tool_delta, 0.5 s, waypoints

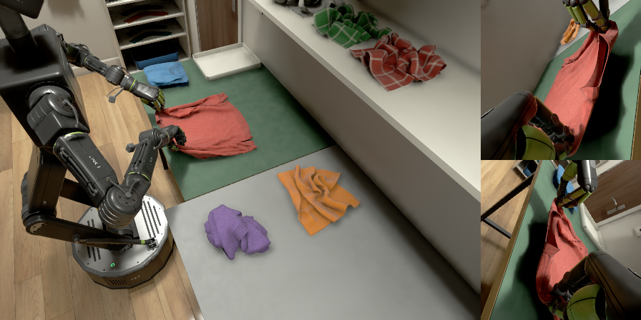R -251 925 867, 34 93 16, -12 -12 98, 0, tips 16 40 125, 23 50 126, 4 47 125, -12 47 122, -28 49 109. L -355 927 1093, 34 93 14, -90 28 35, 0, tips 17 -40 123, 23 -46 124, 5 -47 125, -13 -47 122, -28 -49 109. Base. Camera 1803, 0 76 65, 100 0 0

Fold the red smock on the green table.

R558480519501502498500t502529487i496484493m501493496r500501500l500500500 L543544519499501502500t502480492i496512494m500507496r500500500l500500500 B500500500
